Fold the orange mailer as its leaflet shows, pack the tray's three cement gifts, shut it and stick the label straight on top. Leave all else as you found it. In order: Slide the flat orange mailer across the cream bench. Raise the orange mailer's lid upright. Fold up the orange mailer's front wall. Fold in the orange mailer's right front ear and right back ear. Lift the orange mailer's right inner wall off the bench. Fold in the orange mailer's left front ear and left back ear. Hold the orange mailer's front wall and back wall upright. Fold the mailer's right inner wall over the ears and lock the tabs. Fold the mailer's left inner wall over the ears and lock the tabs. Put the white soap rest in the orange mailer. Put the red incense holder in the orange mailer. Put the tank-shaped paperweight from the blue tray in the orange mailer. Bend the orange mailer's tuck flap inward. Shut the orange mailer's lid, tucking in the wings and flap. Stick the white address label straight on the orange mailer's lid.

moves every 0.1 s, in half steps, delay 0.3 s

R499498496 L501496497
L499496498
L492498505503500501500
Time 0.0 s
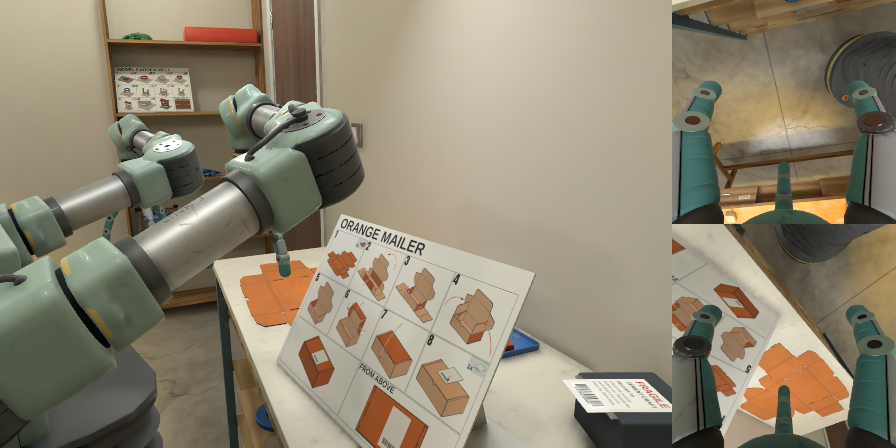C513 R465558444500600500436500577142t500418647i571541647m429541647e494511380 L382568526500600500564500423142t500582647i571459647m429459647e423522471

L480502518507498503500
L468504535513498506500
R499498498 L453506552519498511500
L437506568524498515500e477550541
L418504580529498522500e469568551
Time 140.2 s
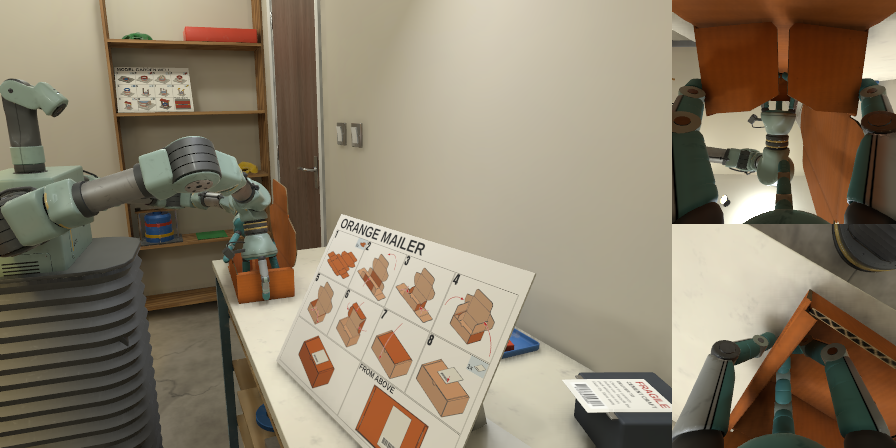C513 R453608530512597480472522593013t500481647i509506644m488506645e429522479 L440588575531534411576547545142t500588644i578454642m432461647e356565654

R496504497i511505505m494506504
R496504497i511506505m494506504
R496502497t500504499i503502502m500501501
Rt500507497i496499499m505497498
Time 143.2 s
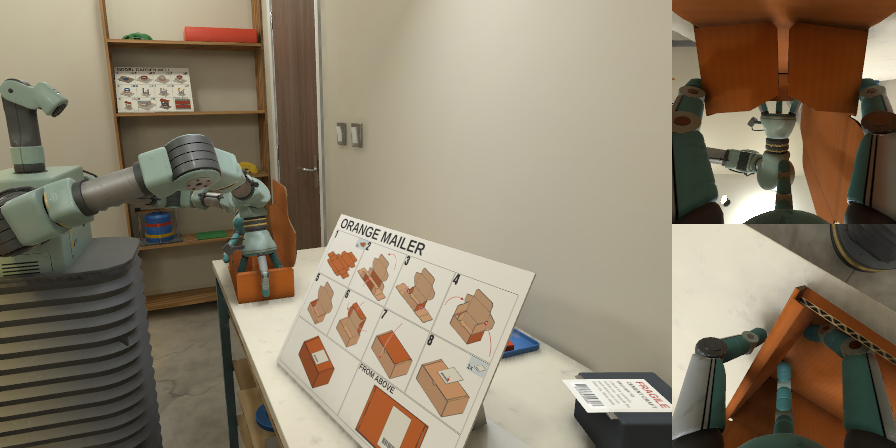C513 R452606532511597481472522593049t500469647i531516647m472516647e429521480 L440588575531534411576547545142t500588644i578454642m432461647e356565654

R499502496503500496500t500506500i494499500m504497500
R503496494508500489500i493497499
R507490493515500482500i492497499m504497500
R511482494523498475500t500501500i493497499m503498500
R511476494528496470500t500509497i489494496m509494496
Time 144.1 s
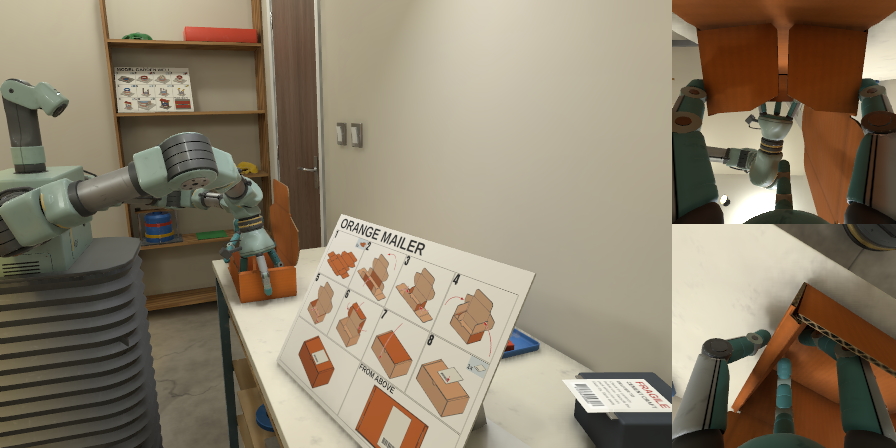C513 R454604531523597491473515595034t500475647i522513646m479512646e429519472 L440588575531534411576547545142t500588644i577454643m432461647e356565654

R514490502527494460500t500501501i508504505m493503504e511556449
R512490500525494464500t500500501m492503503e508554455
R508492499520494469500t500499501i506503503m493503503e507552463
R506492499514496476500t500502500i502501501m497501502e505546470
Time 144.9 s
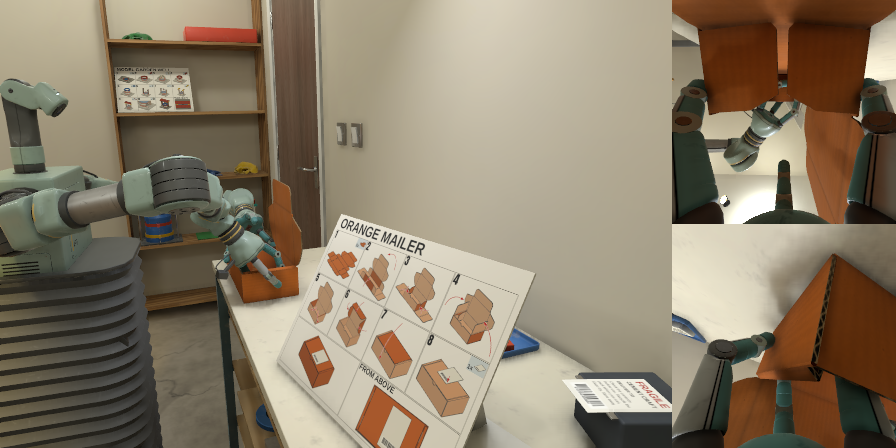C513 R460600532559579519470500595025t500480646i518511645m483510645e430529455 L440588575531534411576547545142t500588643i577454643m432461647e356565654

hold
Ri501500500
hold
R498500498
R499500496
Rm499501500
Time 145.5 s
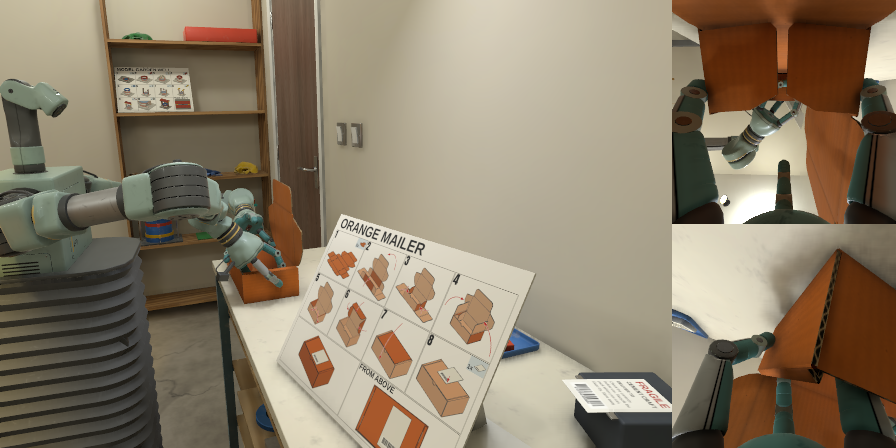C513 R460600532561577520469499595026t500480647i519512646m482510646e430530454 L440588575531534411576547545142t500588644i577454643m432461647e356565654

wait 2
Rt500502499i499497499m502499499
Rt500509496i489492495m511493495
Rt500519491i478486487m523487487
R500498498t500526484i470481477m530483478
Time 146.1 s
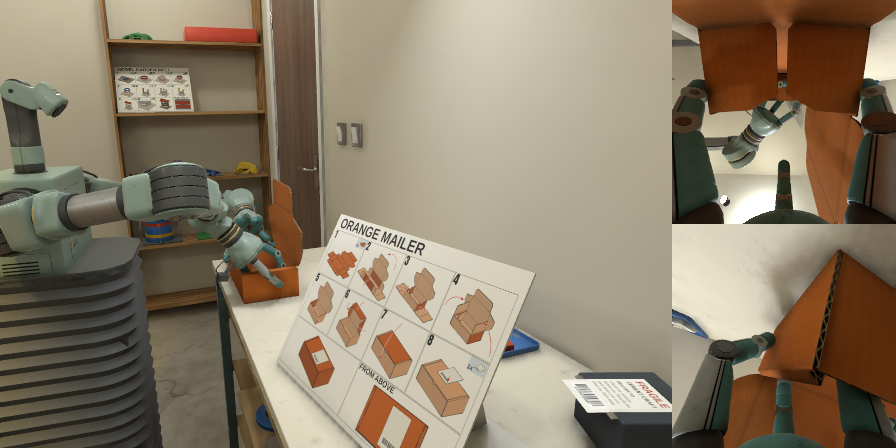C513 R460600532561577520470499595027t500480647i519513646m481511646e430531454 L440588575531534411576547545142t500588644i577454643m432461647e356565654

Rt500521487i483489487m519488486
Rt500522486i483488486m517487485
Rt500521487
hold
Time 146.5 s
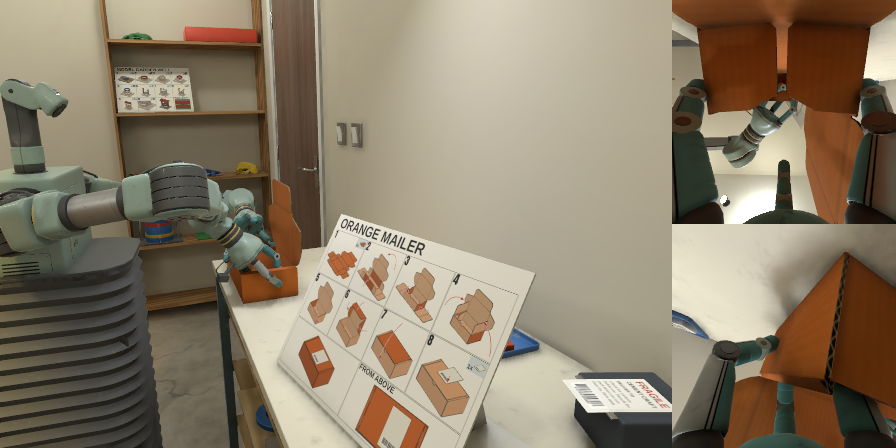C513 R460600532561577520470499595004t500486644i506506640m495506640e430531454 L440588575531534411576547545142t500588644i577454642m432461647e356565654

hold
R498500498
R498502498
R498506498
R496508499
R496510499
R498512500
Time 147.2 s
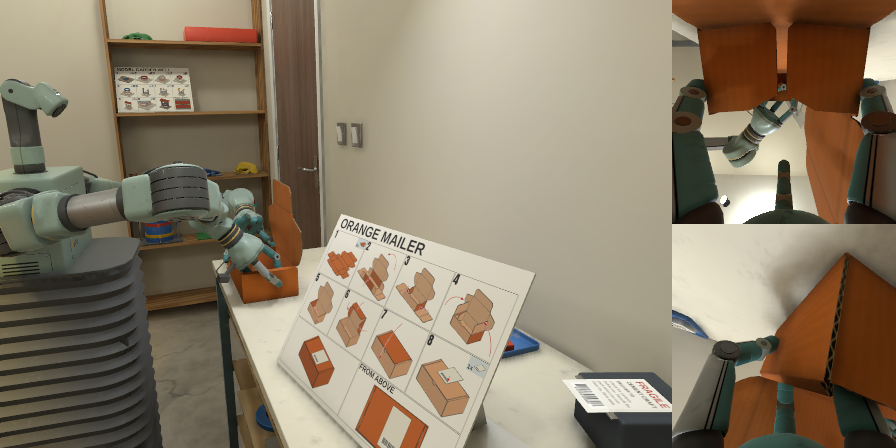C513 R461600532561577520469499595004t500486644i506506640m495506640e430531454 L440588575531534411576547545142t500588644i577454642m432461647e356565654

R498516498
R498518498i484488487
R498520498
R498522498
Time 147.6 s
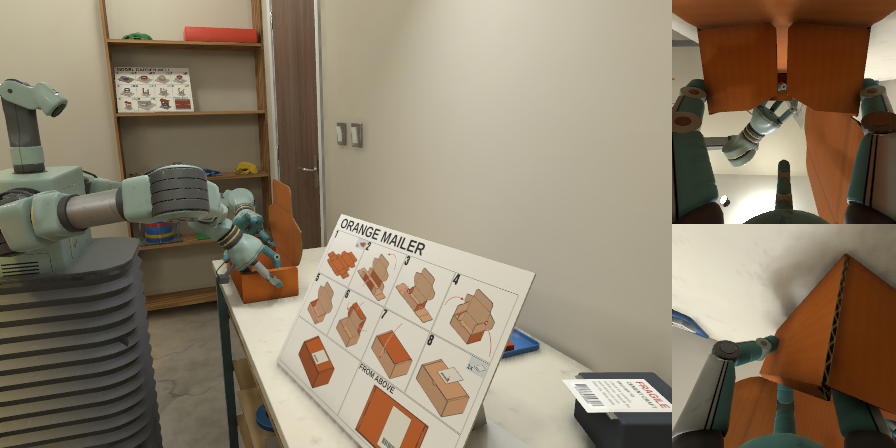C513 R461601532561576520469499595004t500486644i505506639m495506640e431532454 L440588575531534411576547545142t500588644i577454643m432461647e356565654

R498524498m517487486
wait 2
Rt500519489i487489490m515488488
Rt500515492i490492493m511491492
Rt500513493i493493495m508492494
Rt500511495i495495497m506494496
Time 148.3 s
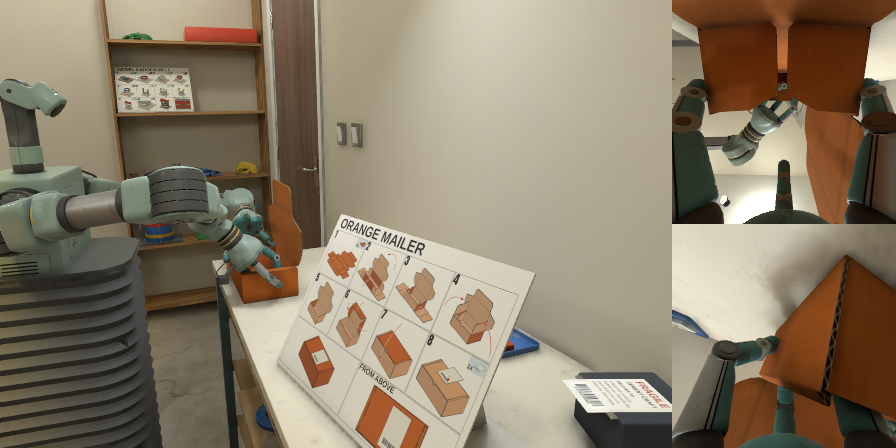C513 R461601532562576520469499595003t500486644i505506639m495506640e431532454 L440588575531534411576547545142t500588644i577454643m432461647e356565654

Rt500510495i497495498m505494497
Rt500509496i498496498m504495497
Rt500508496i498496498m504495497
Ri499497499m503495498
Rt500507497m503496498
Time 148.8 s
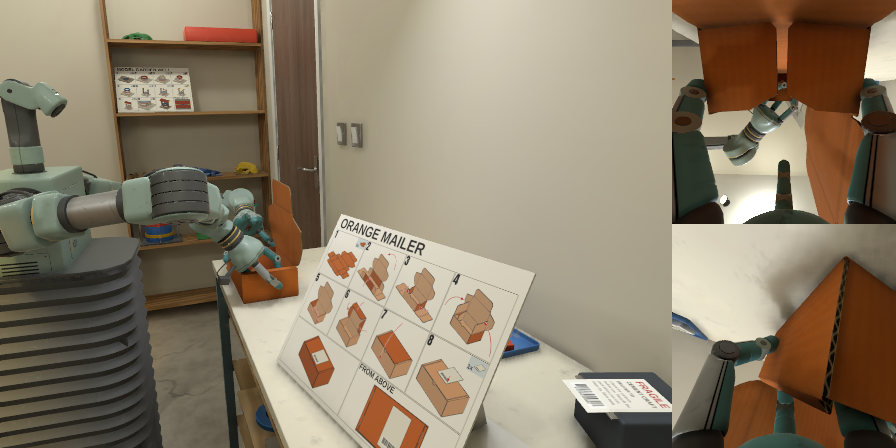C513 R461602532561577520470499595004t500486644i505506640m494506640e431533454 L440588575531534411576547545142t500588644i577454643m432461647e356565654

hold
R494512497
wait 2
R496514497501500496500m502496499
R496516497501500494500i499497500
R496518497t500507497
R496520497i499498499e505530505
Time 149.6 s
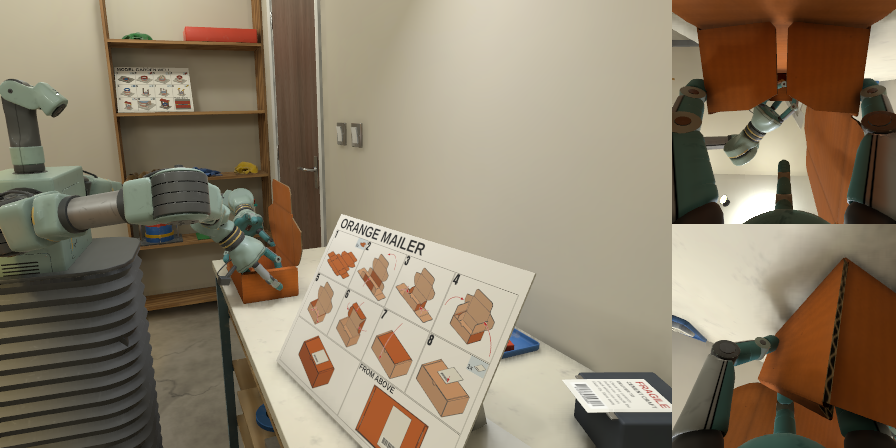C513 R461602532560578520470499595005t500485644i506506640m494506641e431533454 L440588575531534411576547545142t500588644i577454642m432461647e356565654

R498522498499498494500e506534501
R498524498501498492500t500506498i501498500m501497499e506538503
R498522498e504532503
R496522497502500490500
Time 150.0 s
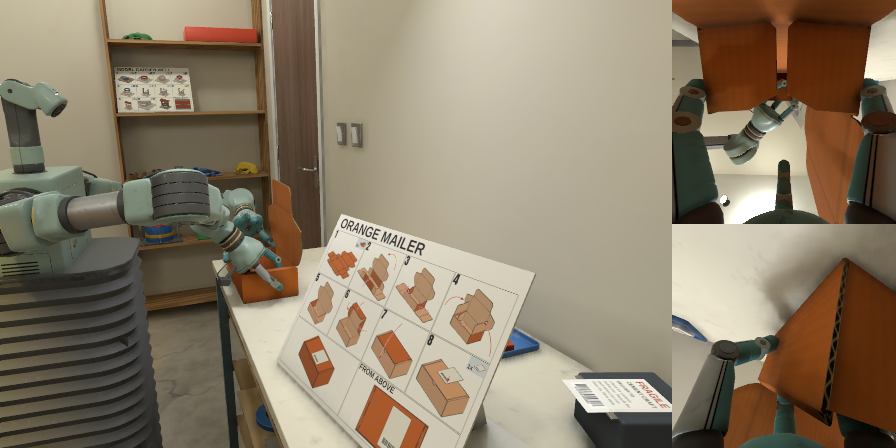C513 R461603532560577520470499595006t500485644i506506641m493506641e431534454 L440588575531534411576547545142t500588644i577454642m432461647e356565654

Rt500506497m500498499
Rt500508497i498498499m502497499
Rt500507498i499498500m501497500
hold
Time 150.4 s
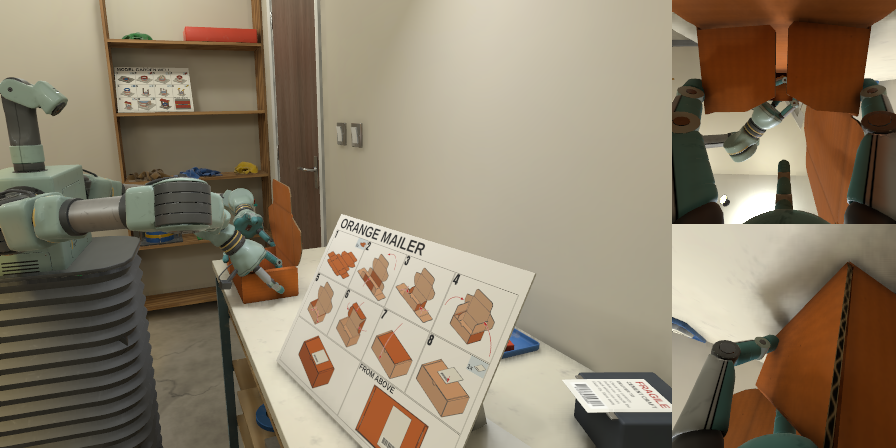C513 R462605532561576520470499595006t500485645i508506641m493506641e432537454 L440588575531534411576547545142t500588644i579453641m432461647e356565654

Rt500506498i500498501
Rt500504498i503499501m498498500
R496510497t500502499i501500500m499499500
R496508497t500501500i499500499m501500500
R496506497t500499500i500500499m499501500
R496502497t500498500i502501500m498501500
R498498498499500496500t500496499i504502500m496502500
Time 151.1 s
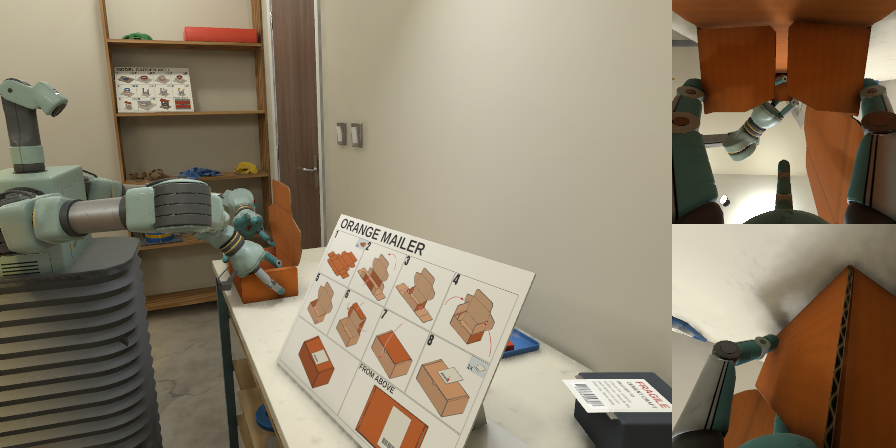C513 R461605532562576520470499595008t500485645i509507642m493507642e431537454 L440588575531534411576547545142t500588644i579452641m432461647e356565654

R500488500496498497500t500494500i507503502m492503502
R504480501494498497500t500494501i511505504m489504504
R506472503494498499500i513505505m490503504
R508474503492502499500i512504504
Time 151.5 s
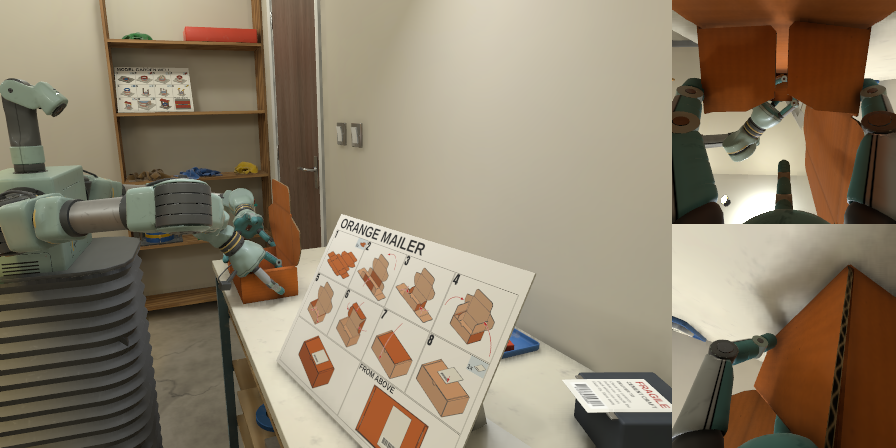C513 R461605532562576520469500595014t500481645i510508642m490509642e431537454 L440588575531534411576547545142t500588644i579453641m432461647e356565654

R509482506492504499500i510502502
R509488506490506496500i507500501
R511492504490508496500
R508494503492508497500i501499500m499500500
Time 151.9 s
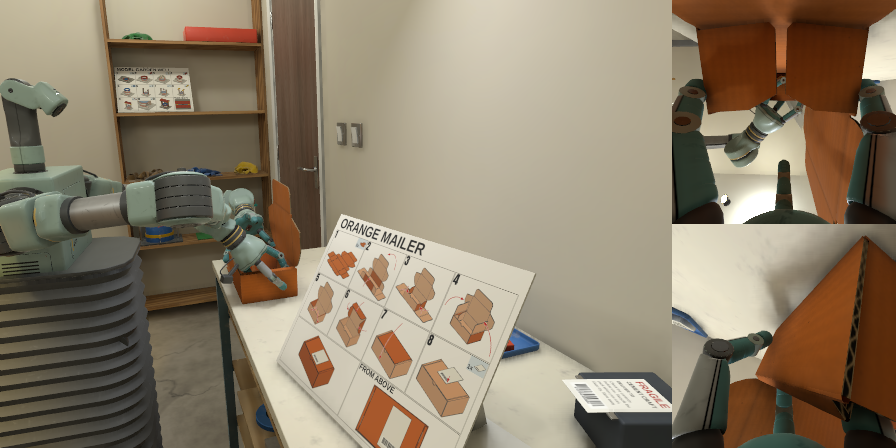C513 R462601533562577517469503595034t500476646i524515647m480512646e431534455 L440588575531534411576547544142t500587644i578453642m432461647e356565654

Ri499498500
Ri497498500
Ri496497500
Ri495497499
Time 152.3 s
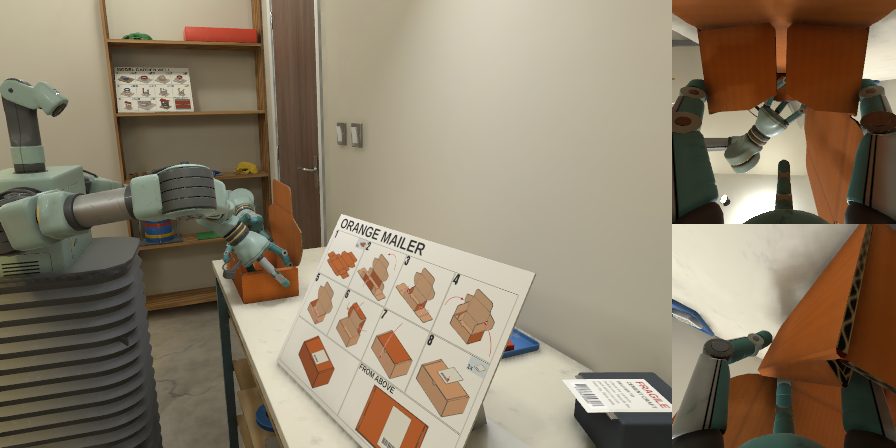C513 R464600534564576511473509596038t500476647i529515648m479512646e432532460 L440588575531534411576547544142t500587644i577454642m432461647e356565654

Ri495497499
Rt500504500i493496499m503498500
R500498498498500500500t500505500i489494499m504498500
Rt500505500i494496499m504498500
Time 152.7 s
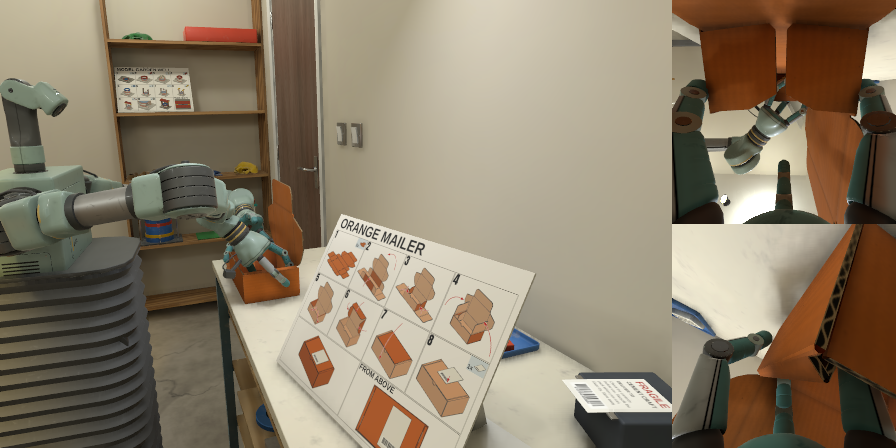C513 R464600534564576510474509596036t500476647i525514648m479512646e432532461 L440588575531534411576547544142t500587644i577454643m432461647e356565654

Rt500499500i494496499m504498500
R498498498498502498500i496497499m504498500
R498500498t500506498i493495497m505497498
R498504500t500518493i481488489m517490490
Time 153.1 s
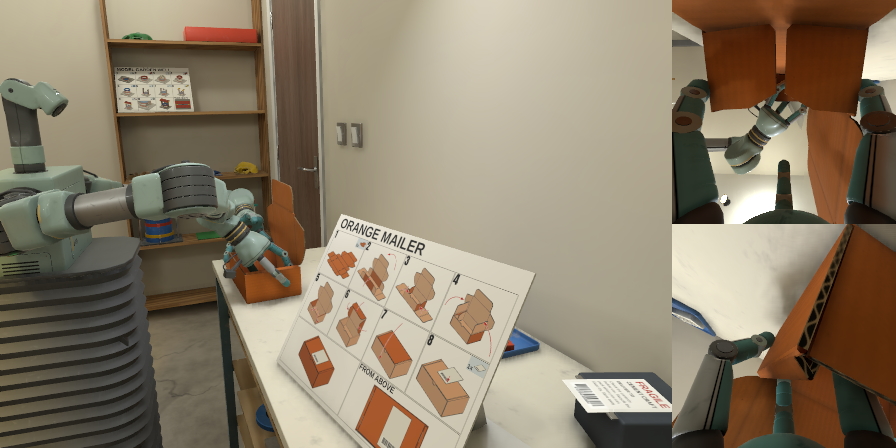C513 R465600534564576510474510596025t500480647i518511647m482510646e432532462 L440588575531534411576547544142t500587644i577454643m432461647e356565654

R498508500t500527486i472482478m527484480
R496510499t500525485i475484479m525485480
R496510499t500522488i482488486m518488486
R496512499t500520490i485490490m514490490
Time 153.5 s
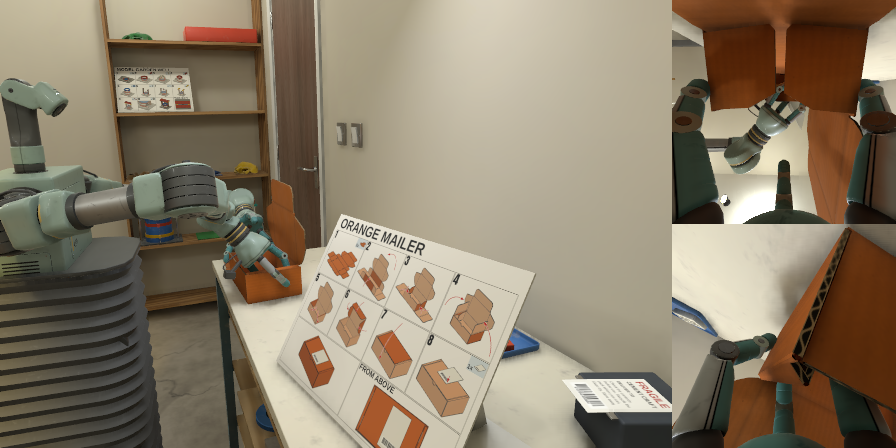C513 R465601533565576508475511596006t500484646i506505642m493506642e432532462 L440588575531534411576547544142t500586644i577454643m432461647e356565654

R496514499t500518491i487491491m513491491
R498518500t500517491i489492492m511492492
R498522500t500516493i491493494m510493494
R498526498t500514493i492494495m508494495
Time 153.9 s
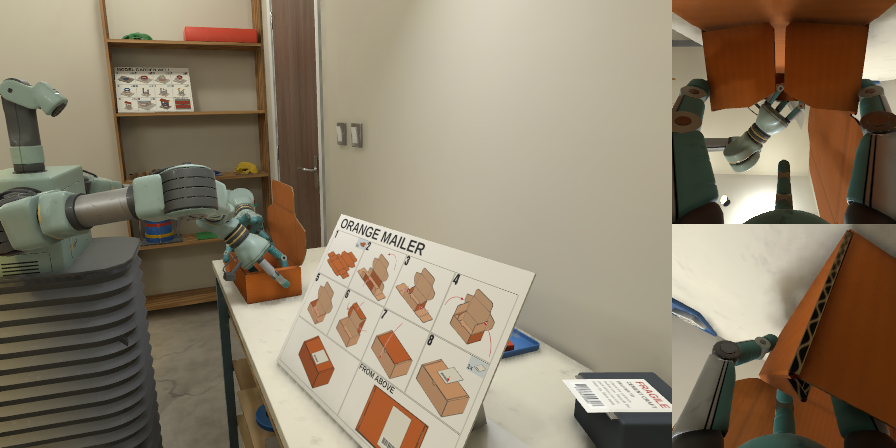C513 R465602534565575509475510596004t500484646i505504641m494505641e432532463 L440588575531534411576547544142t500587644i577454643m432461647e356565654

R498524498i493494496
R498520498t500513494i494495496m507495496
Rt500512495i495496497m506496497
Rt500511495i496496497m505496497
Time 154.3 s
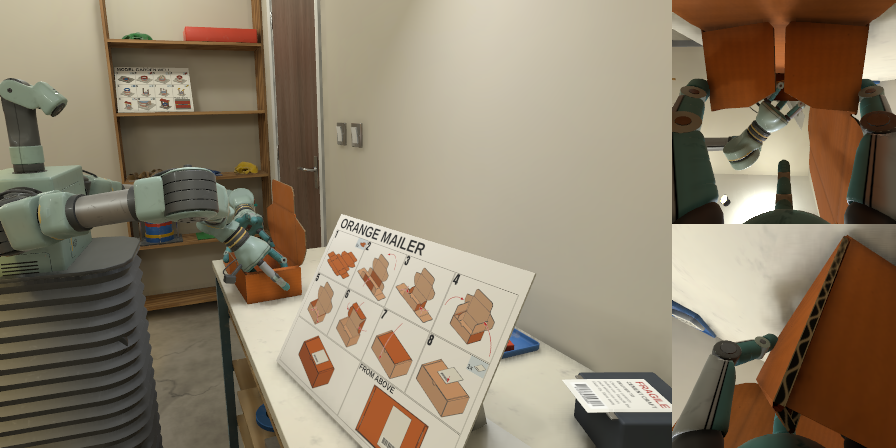C513 R465604534565575509475511596004t500484646i505504641m493505642e432534463 L440588575530534411576547544142t500587644i577454643m432461647e356565654

R496512499i497496498
R496512499500500502500t500510496m504497498
Rt500509496i498497499m503497498
hold
R498506498t500505498i499499499m502499499 L499498496500498498500
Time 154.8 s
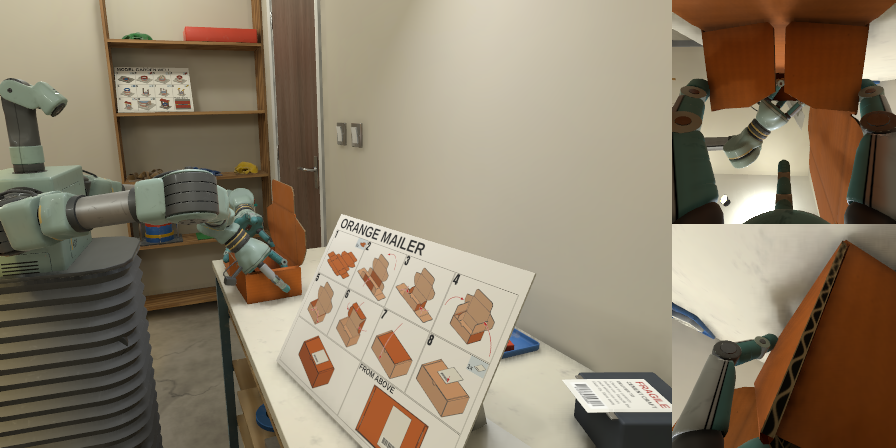C513 R465605534565575508475511596005t500484646i505505642m493505642e432535463 L440588575530534411576547544142t500587644i577454643m432461647e356565654

R498500498t500501500i499500500m501500500 L499498494500496498500
R496496497501496506500t500499500i501501500m499501500e499496494 L499498492500494498500
R497492495501492518500t500497500i502501500m498501500 L500498490
R497488495499490528500t500497499i503502500m497502500 L500498490500494498500
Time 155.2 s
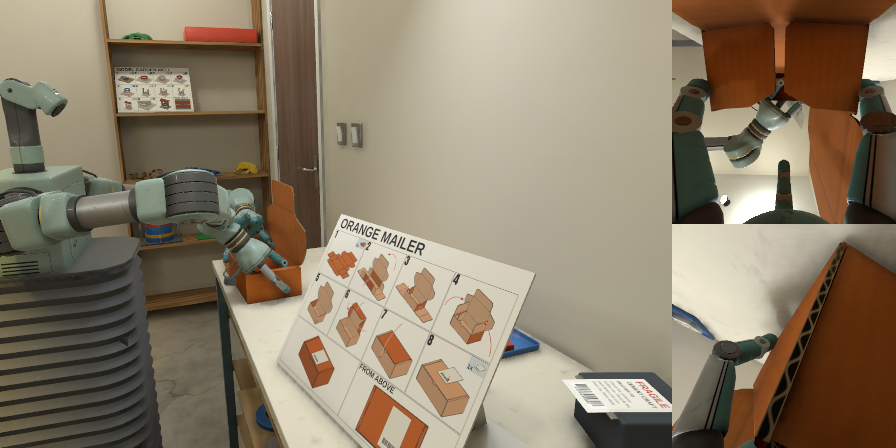C513 R465605534564576508475511596006t500483646i505504642m493505643e432535463 L440588575531534411576547545142t500587644i577454643m432461647e356565654

R497486493500488535500 L498498489500494500500
R497484495500488536500i503501500m498501500 L497496491500492500500
R495484495499486538500 L499496494500492500500
R495486495499488538500t500503499 L499496494
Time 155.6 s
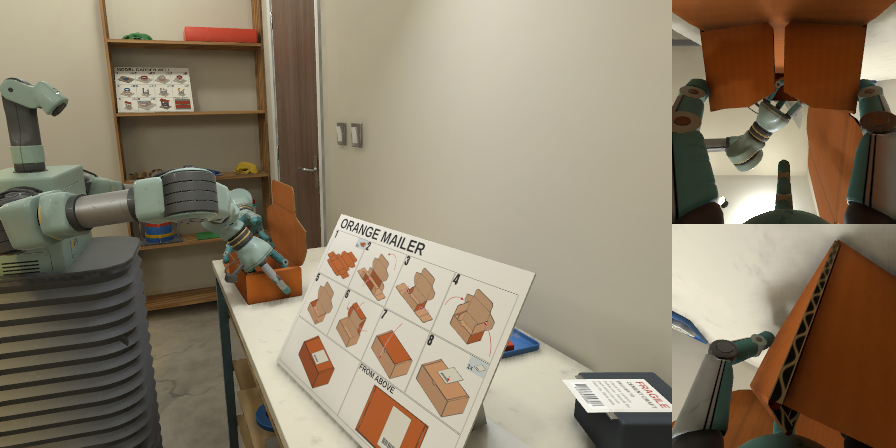C513 R464605533557581509471509595013t500478647i507506643m491506643e432534461 L440588574533534412575547546142t500586645i578454642m432461647e356564654

R495486495501492541500t500504498
R494488497501494541500t500505498i500498499
R494488497501496543500t500506498i500498499
R494490497499496542500t500507498
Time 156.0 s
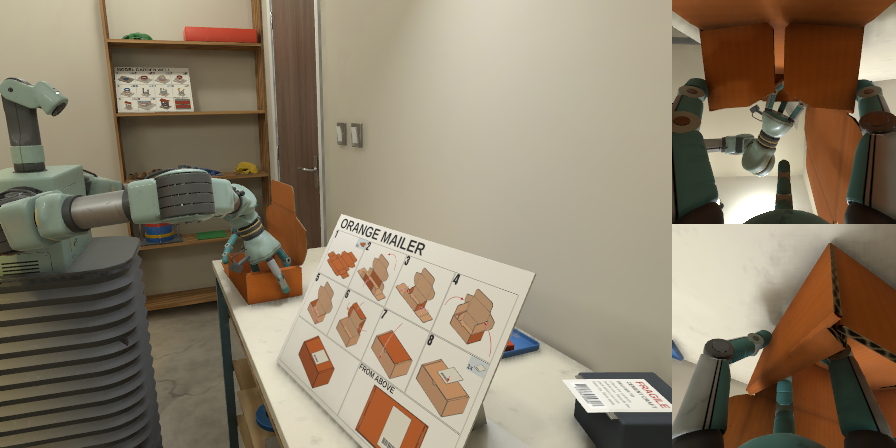C513 R464603532538592512463503593018t500475647i510508643m489508643e432533457 L440588573536534413573547549142t500585645i578454642m432461647e355564655

R495490495499496542500
R492492497500496536500t500508497i500498500
hold
R494494499t500508497
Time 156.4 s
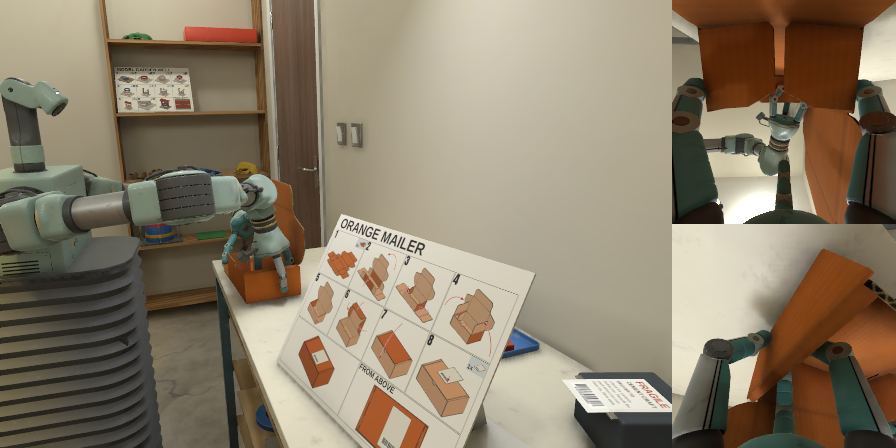C513 R463602532514598513461494592018t500476647i510508642m489508643e432534458 L440588573536535413573547549142t500585645i579453641m432461647e355564655

Rt500509497
Ri499497499
Rt500509496m499498500
Rt500509496
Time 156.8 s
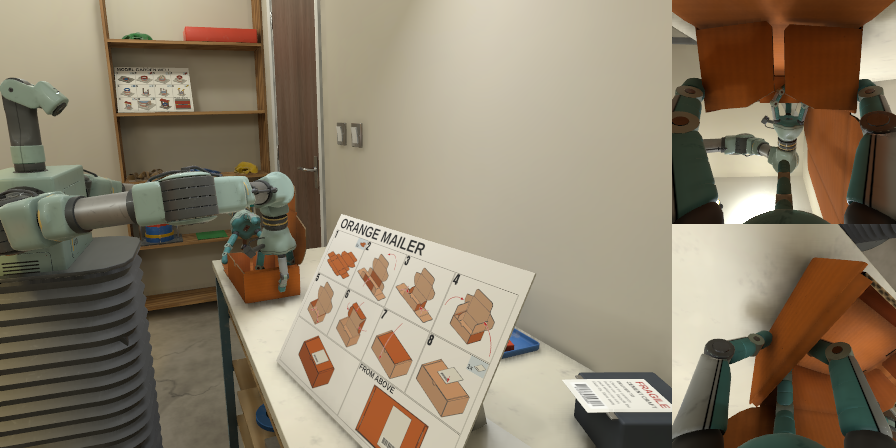C513 R462601532498599513460487591017t500476647i510508643m489508643e432535460 L440588573536535413573547549142t500586645i579453641m432461647e355564655

Rt500509496
Rt500509496i499498499
Rt500506498i506501504m494501504 L501498496498498498500
R498500498502502500500t500501500i503500504m497500504
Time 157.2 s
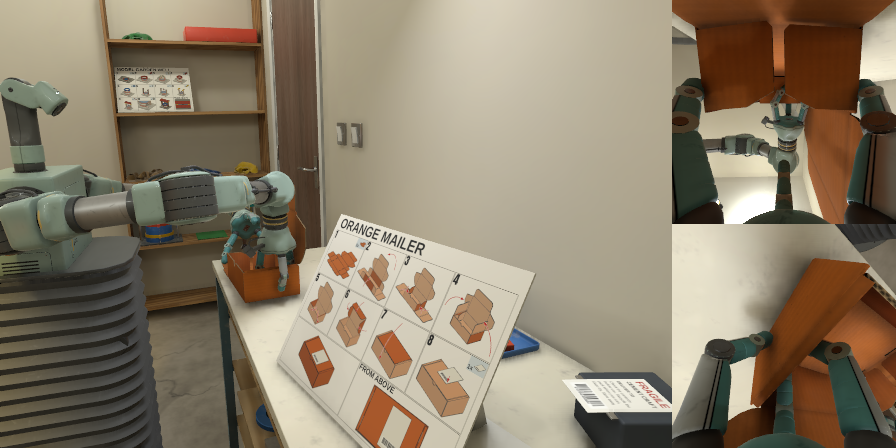C513 R462601532498599513460487591016t500477646i510507642m489507643e432535460 L440588573536535413573547549142t500586644i579453641m432461647e355564655

R499504496504500503500t500499500m499500503
R499506494508500503500t500502499m502499500
R499506492508500503500t500514494i488492492m514492491
R500506490510500504500t500525488i476486482m525486481
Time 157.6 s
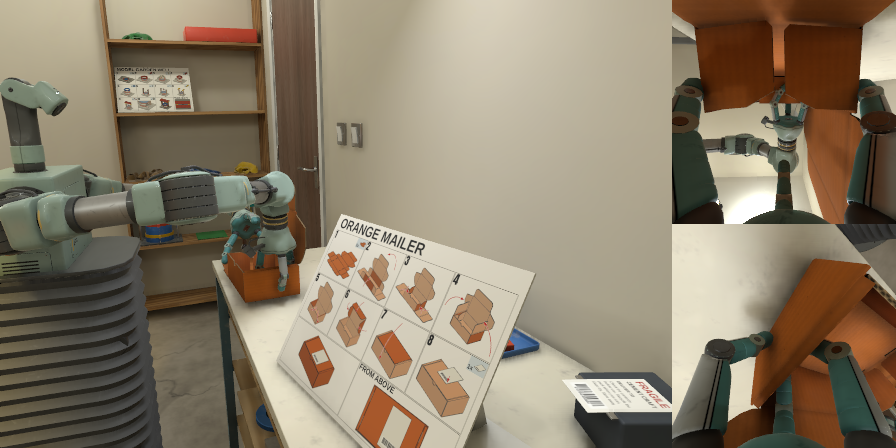C513 R462601532498599513461487591020t500477647i513508645m486508646e432535460 L440588573536534413573547549142t500586644i580452641m432461647e355564655

R500506490510500504500t500529484i472483475m528484476
R499504494508500503500t500524486i477487480m522487481
Rm522487481
Rt500520490i481488485m519489486 L494498501
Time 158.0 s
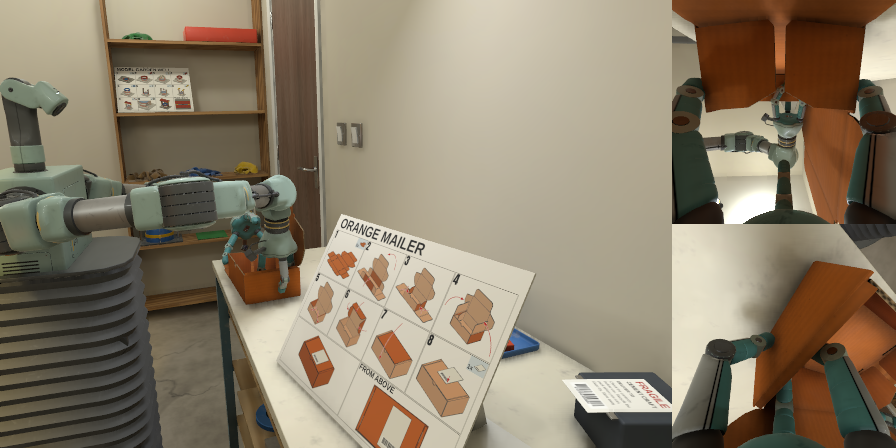C513 R462602531496598517461482590005t500482645i506503642m494503641e432537457 L440588573537534413573547549142t500586645i579453641m432461647e355564655

Rt500515493i485491490m514491491 L489498506
Rm514491490 L480498519500498500500
L472498530
Rt500516492i484489488m515490489 L465496547
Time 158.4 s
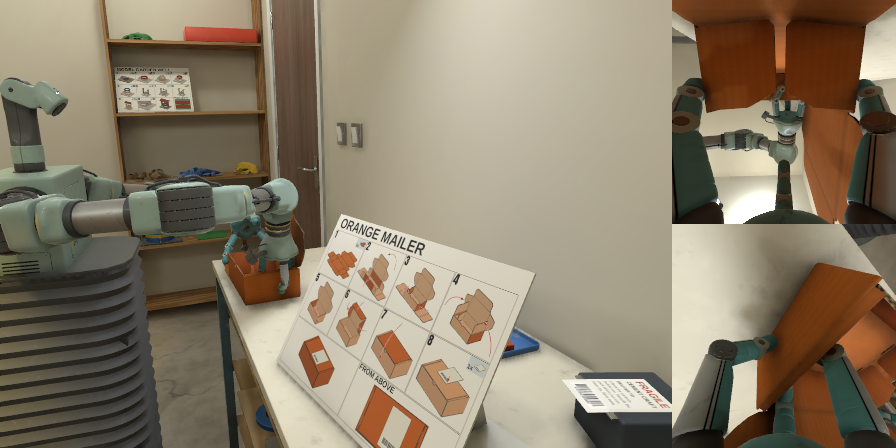C513 R462603530495598520461479590003t500484644i505504642m495504641e432538456 L440588573537534413573547549142t500586645i579453642m432461647e355564655

L465496561
L469496564t500503498i501499499m492496496
L472498556i502499499
L481498537
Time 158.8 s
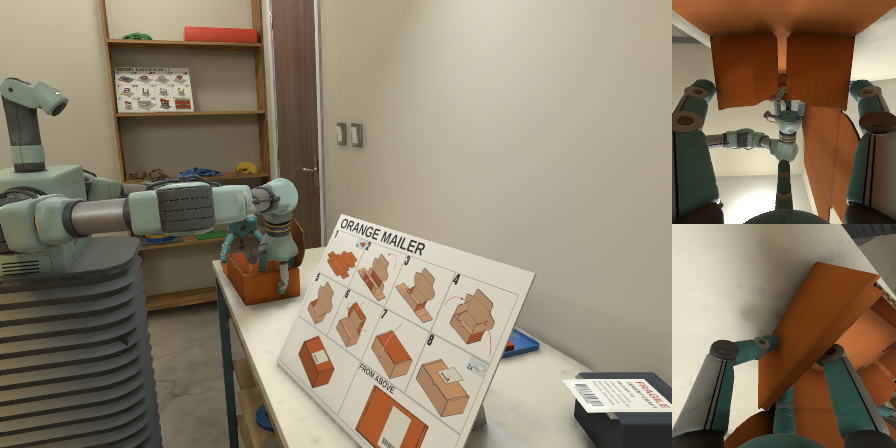C513 R462603530495598521461479590004t500484644i506505643m495505642e432538456 L436588578537534414573547550142t500584645i574457644m432461647e350564657

L489496518
L495496505
hold
hold
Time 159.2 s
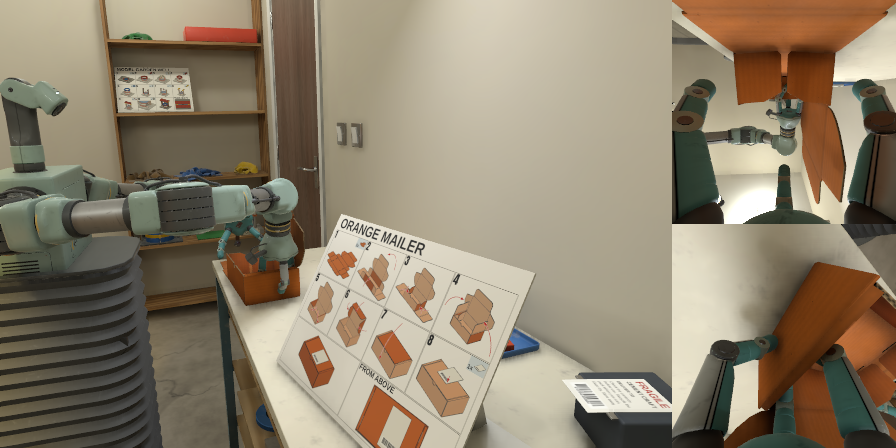C513 R462603530495598520461479590004t500484645i506505643m495505642e432538456 L432588588537534414573547550142t500587644i575457644m425457644e342564660

hold
L488492498t500493503i495503503m505502503
L478486498t500487503i489506503m510505503
L465478500m510505503
L455474500i490506501m509505501
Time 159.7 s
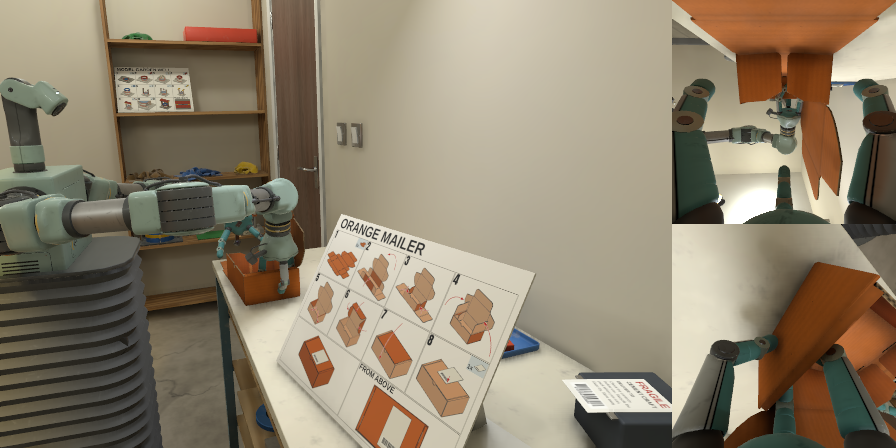C513 R462603530495598520461479590004t500484645i506505643m495505642e432538456 L431588588537534414573547550142t500587643i576456644m424457644e342564660

L450470495502496500500t500499500i490506500m511506500
L451468487503494505500t500499500i490506500m510506500
L458466470508488510500t500492501i490505500m510506500
L465464455512484514500t500490500i490506500m510506500
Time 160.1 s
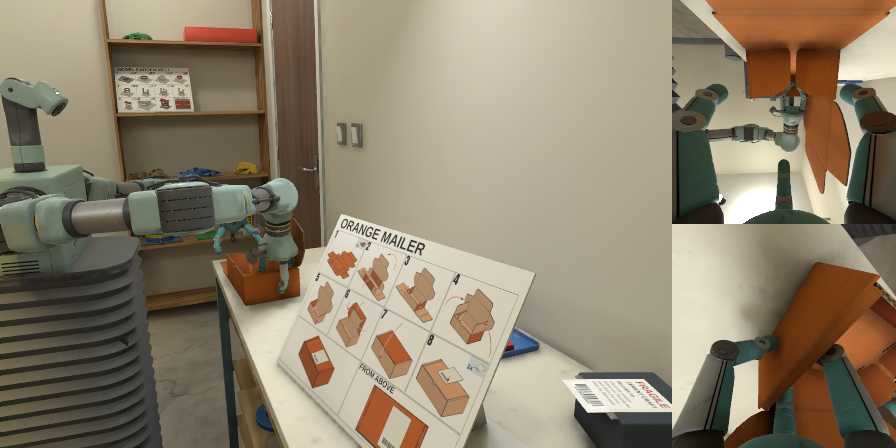C513 R462603530495598520461479590004t500484645i506505643m495505642e432538456 L427586589537534414573547550134t500575646i564463647m435462647e338562662

L470462442513480517500t500490500i490506500m510506500
L472462438513478519500t500492500i490506500m510506500
L472462436513478520500t500492500i490506500m510506500
L475462435513476520500t500491500i490506500m510506500
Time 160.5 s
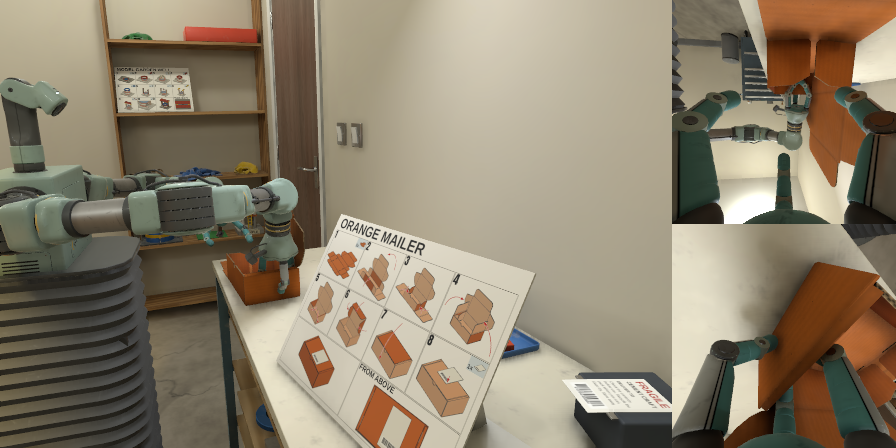C513 R462603530495598520461479590004t500484645i506505643m495505642e432538456 L420581585541539417567548556110t500568647i552470647m447469647e332556664

L481466436513478519500t500491500i490506500m510506500
L487472435513478519500t500490500i489506500m510506500e559430478
L497478437511478516500t500491500i489506500m511506500
L503484438511480516500t500489500i489506500m511506500
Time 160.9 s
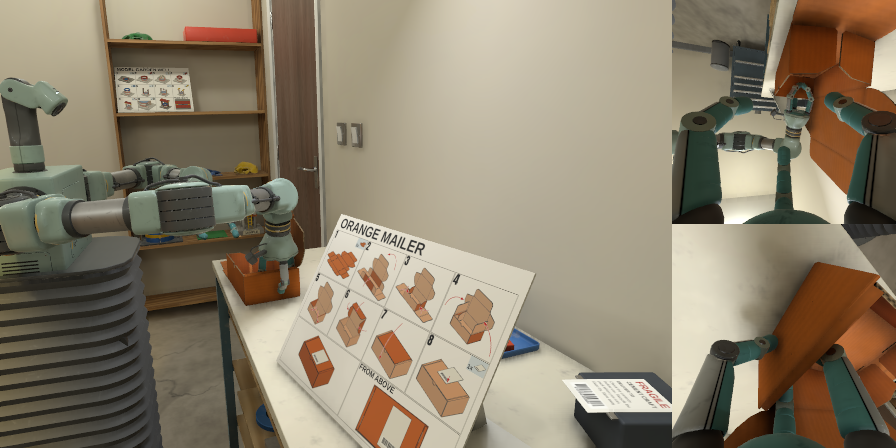C513 R462603530495598520461479590004t500484645i506505643m495505642e432538456 L415575576546550426554550568084t500557647i540477647m459477647e334546664

L515492438510482514500t500488500i489506500m511506500
L523498437510482514500t500488500i489507500m511506500
L529504438508484512500t500487500i489507500m511506500
L531506438508484512500t500487500i488507500m511507500e590470440
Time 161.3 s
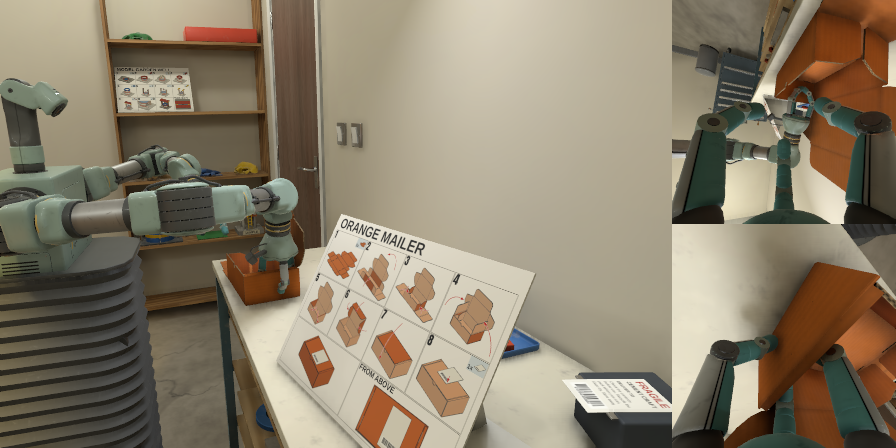C513 R462603530495598520461479590004t500484645i506505643m495505642e432539456 L414572565549560436541549577057t500545647i527484647m472484647e345535660

L533508439508486512500t500487500i494503500m510506500e586472438
L533508439508486512500t500487499i494503499m506503499e583472431
L533510439508486512500t500487499m504502499
L535510439508486510500t500495499i495503498m505503498
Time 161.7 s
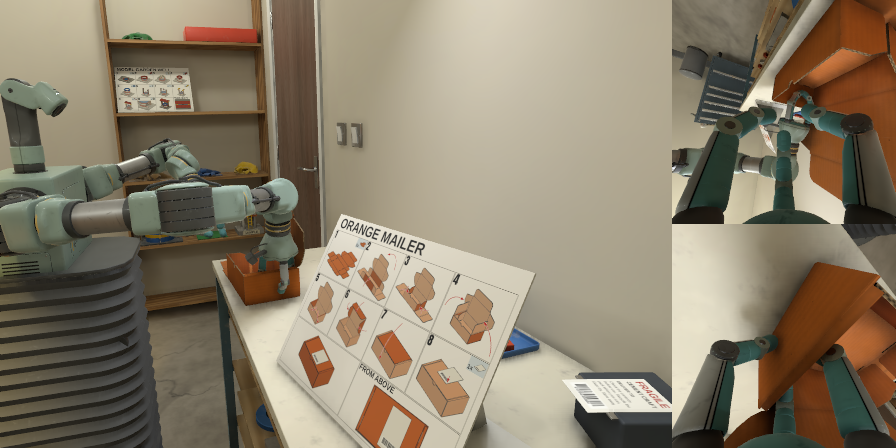C513 R462603530495598520461479590004t500484645i506505643m495505642e432539456 L419573556550567444529548583027t500529647i515492647m484491647e359530651

Rt500518490i482488485m518488486 L535510439508486510500t500491495i485509491m515509491e575504428
Rt500515492i484490488m515490489 L533508439508486510500t500496500i499500500m500501500e574516428
L533508441508486512500t500499502i502498502e569524429
L530508444506486511500t500500502
